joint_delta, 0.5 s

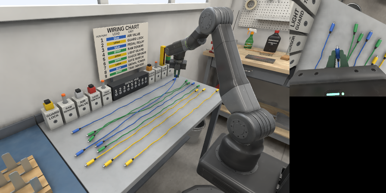R joints 23 47 68 -11 54 43, 613 -337 79, 13 -22 -97, -87 -50 0, 12. Torso joints 420. Base. Camera 16 627 556, 59 -63 -51, -72 -69 1

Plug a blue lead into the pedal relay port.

R474440535571497220489 B500500500
